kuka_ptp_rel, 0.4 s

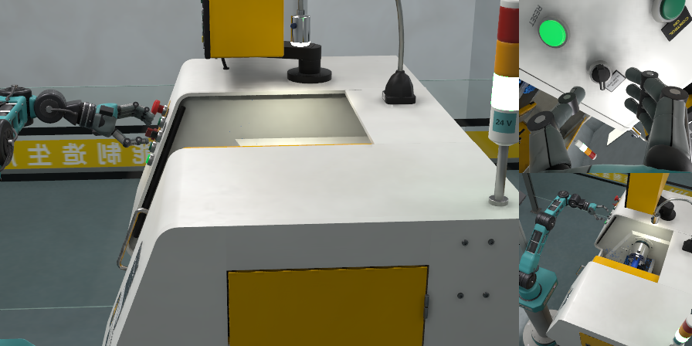R joints -86 48 48 79 16 -37, 352 570 1247, 95 9 -30, 15 71 69, 44, tips 0 -30 122, 19 27 123, 0 29 123, -19 28 123. Camera 529 -1418 1871, 5 94 -35, 100 -5 -1

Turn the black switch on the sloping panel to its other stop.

PTP_REL {A1 0.89, A2 1.10, A3 0.76, A4 0.17, A5 -2.67, A6 1.98}
GRIP(28.0)
SET_thumb({thumb_x 0.0, thumb_y 1.7, thumb_z 0.2})
SET_index({index_x 0.0, index_y -2.6, index_z 0.1})
SET_middle({middle_x 0.0, middle_y -2.5, middle_z 0.1})
SET_ring({ring_x 0.0, ring_y -2.6, ring_z 0.1})
